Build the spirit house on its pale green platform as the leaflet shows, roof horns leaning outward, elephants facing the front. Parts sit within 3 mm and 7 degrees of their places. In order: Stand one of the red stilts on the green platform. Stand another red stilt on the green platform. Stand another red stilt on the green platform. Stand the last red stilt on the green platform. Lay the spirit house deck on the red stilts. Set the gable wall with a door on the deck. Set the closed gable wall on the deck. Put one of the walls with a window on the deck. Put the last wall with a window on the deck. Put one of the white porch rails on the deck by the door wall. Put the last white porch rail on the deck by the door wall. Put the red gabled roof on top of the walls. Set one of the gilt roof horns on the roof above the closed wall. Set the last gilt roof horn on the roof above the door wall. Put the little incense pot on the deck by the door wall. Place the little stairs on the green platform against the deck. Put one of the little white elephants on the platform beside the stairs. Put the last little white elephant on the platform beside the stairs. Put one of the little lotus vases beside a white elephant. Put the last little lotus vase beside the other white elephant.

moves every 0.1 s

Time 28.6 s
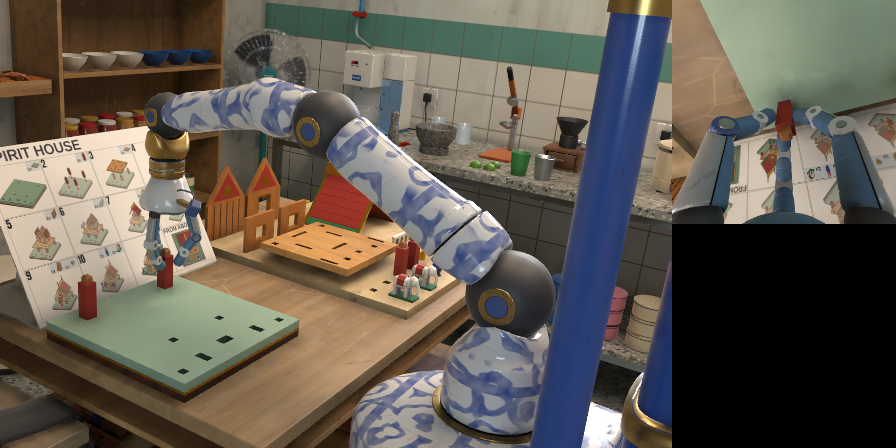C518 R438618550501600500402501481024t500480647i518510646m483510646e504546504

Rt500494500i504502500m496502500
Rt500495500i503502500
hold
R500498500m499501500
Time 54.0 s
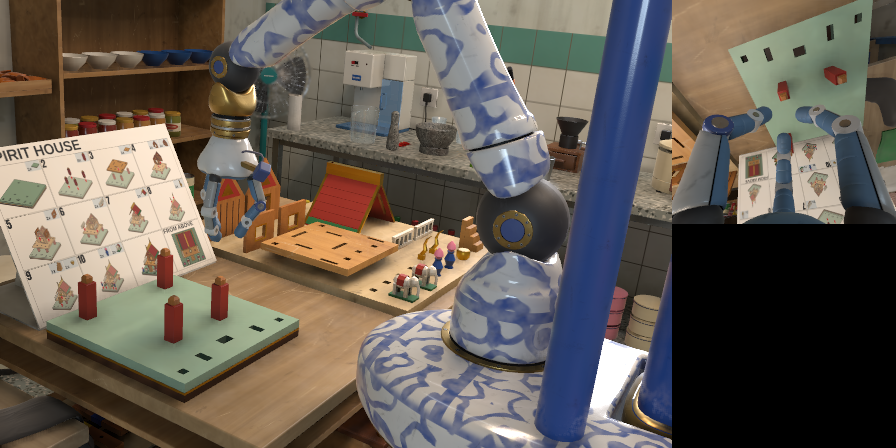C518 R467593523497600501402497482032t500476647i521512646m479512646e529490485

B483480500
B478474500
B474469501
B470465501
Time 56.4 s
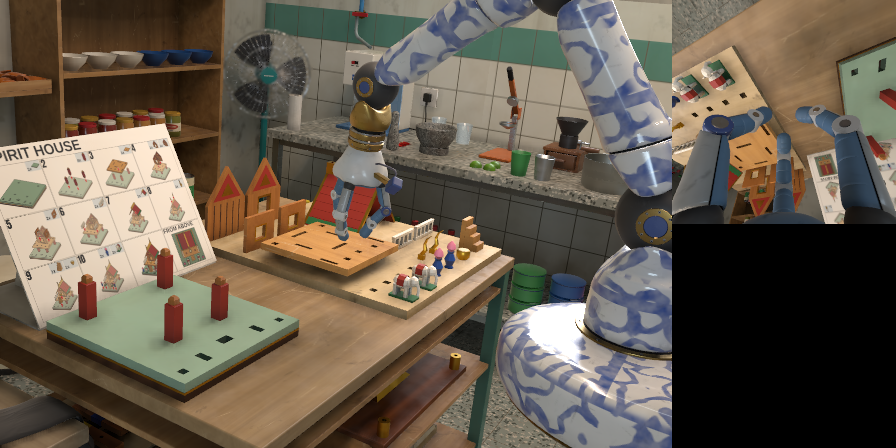C518 R518599552491599513400492495032t500476647i521512646m479512646e578491503

R512522563516517513500e502505518
R515522566517518516500e503506522
R517520564515517519500e505507524
R518517557513516523500e507508525
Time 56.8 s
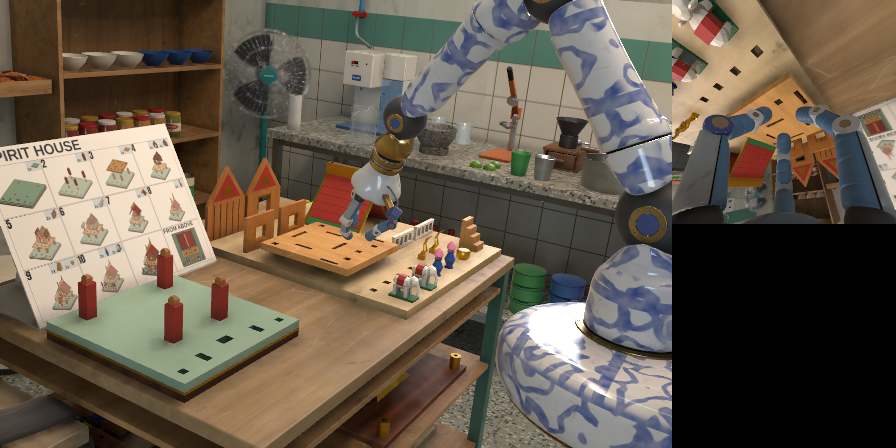C518 R523607580475589537406468515032t500476647i521512646m479512646e579494513

R518514547510513526500e509508525
R516511534506510527500e510509525
R514508521502508527500e511509523
R512505512499506527500e512509522
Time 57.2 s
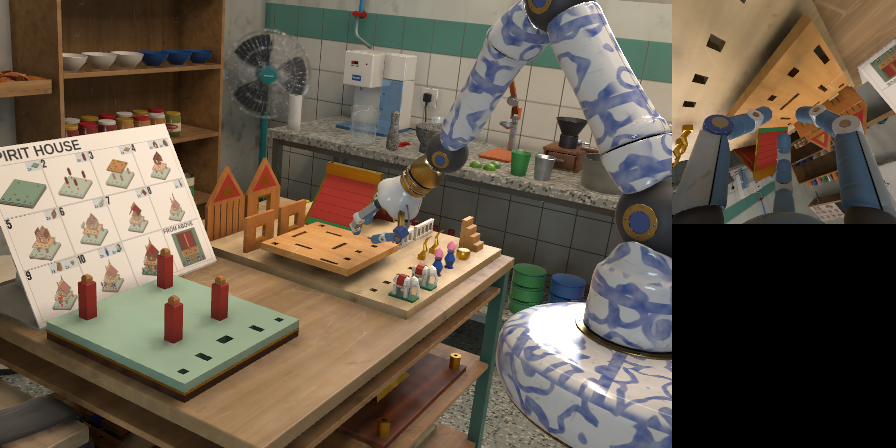C518 R528611593451573547428435524032t500476647i521512646m479512646e583498523

R510502503496504525500e512508519
R508500498495502521500e511507516
R506499496496501516500e509505512
R504499496497501511500e506504509
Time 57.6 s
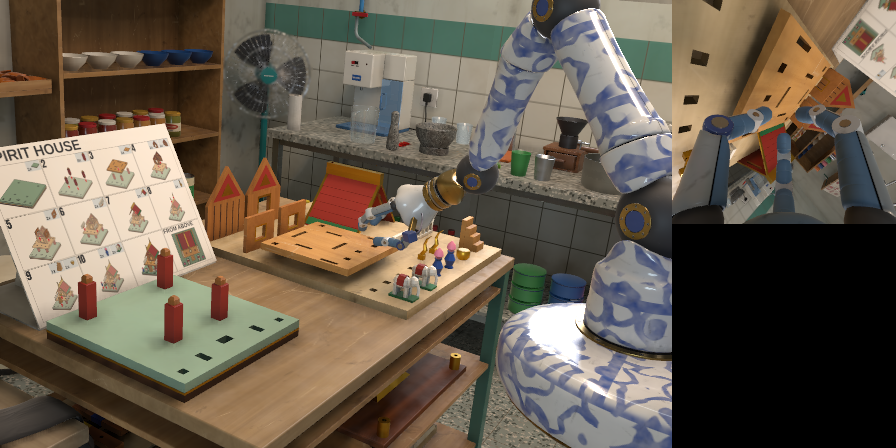C518 R531611592434560545449420531032t500476647i521512646m479512646e587501530

R501499498498500505500
hold
R500500500
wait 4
R501500501
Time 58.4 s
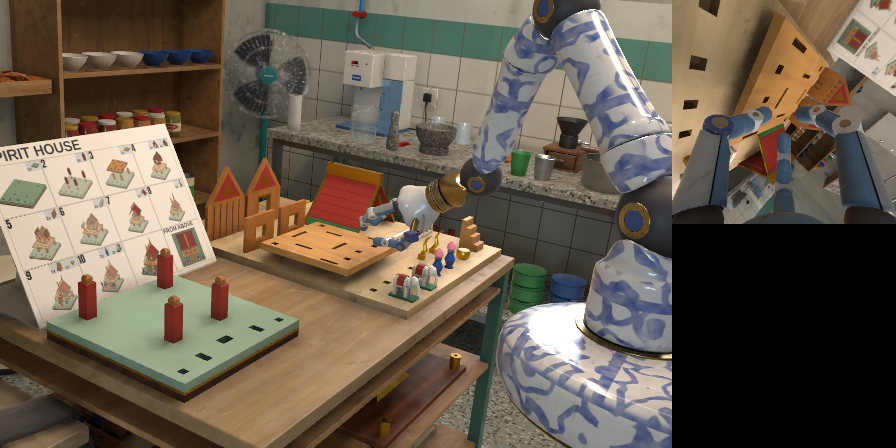C518 R531611592432559544450419532032t500476647i521512646m479512646e588501531

hold
hold
hold
Rt500497500i503502500m497502500
Rt500491500i508505500m492505500
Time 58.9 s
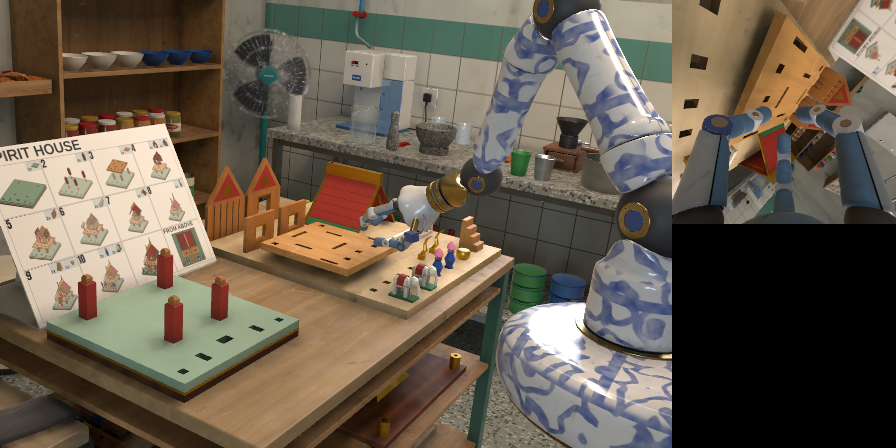C518 R531611592432559544450419532035t500474647i522513646m478512646e588501531

Rt500487500i512507500m488507500
hold
hold
hold
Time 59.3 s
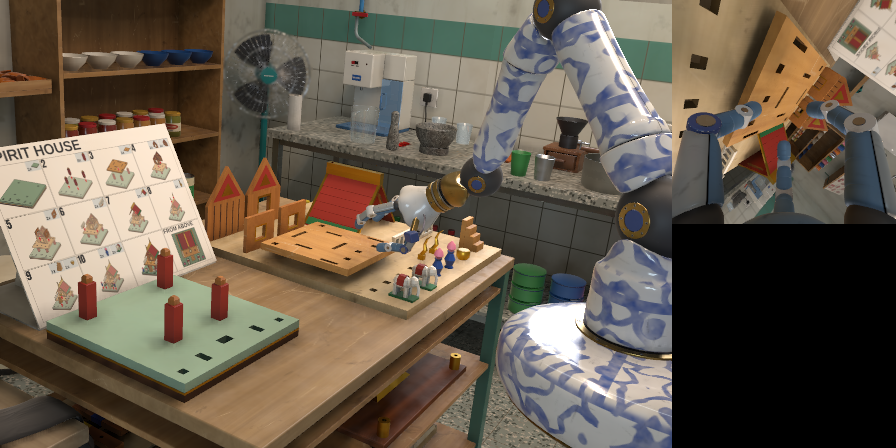C518 R531611592432559544450419532059t500462647i533519646m467519646e588501531

hold
hold
R500507501500501500500
R500514502
R499518502
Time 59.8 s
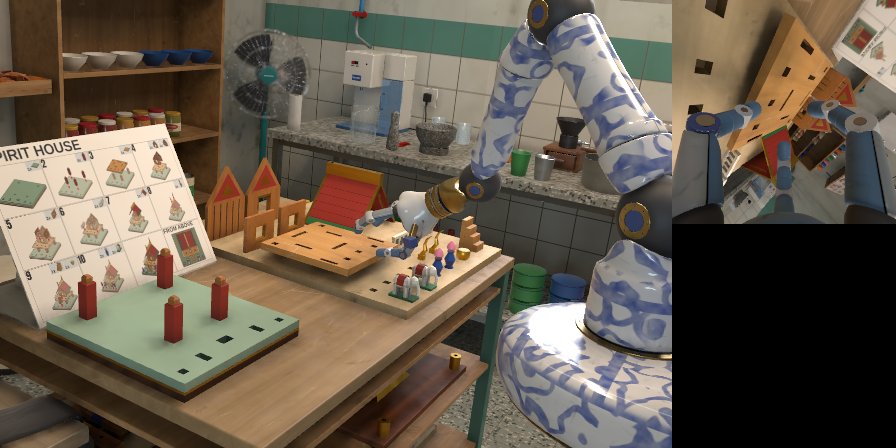C518 R531615592433559545451419532060t500462647i533519646m467519646e587503533

R499518501
R500518499
R500517499
R496514502
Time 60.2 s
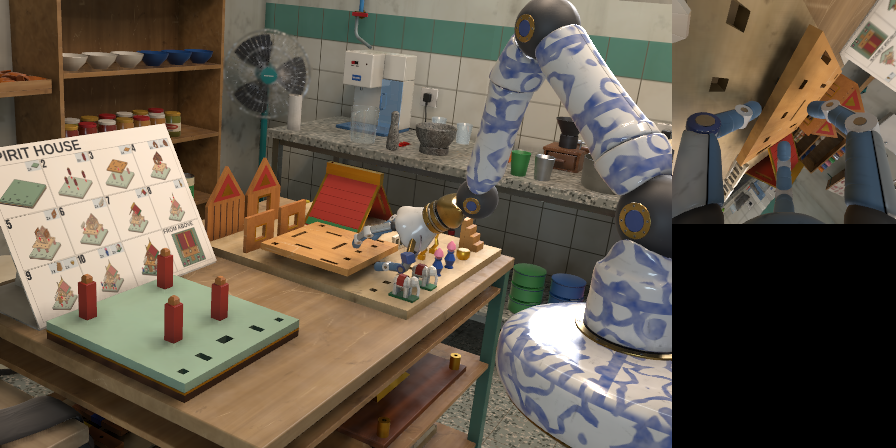C518 R531622592433559545451419532060t500462647i533519646m467519646e584508537

R492509505
R489504507
R488501508
R487500509
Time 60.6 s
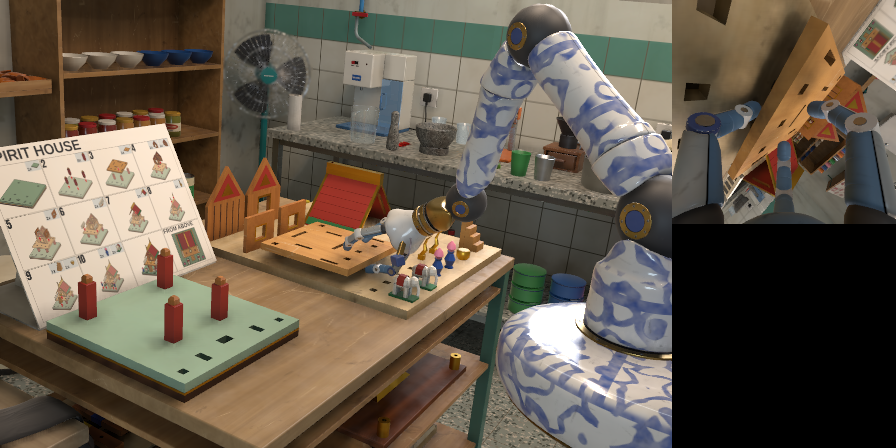C518 R526624596433559544451419532060t500462647i533519646m467519646e582512538

R488500508t500503500i498499500m502499500
R494498504501500502500t500505500i496498500m504498500
R500495501503500503500t500501500
R503495499503500504500t500499500i496498500m504498500
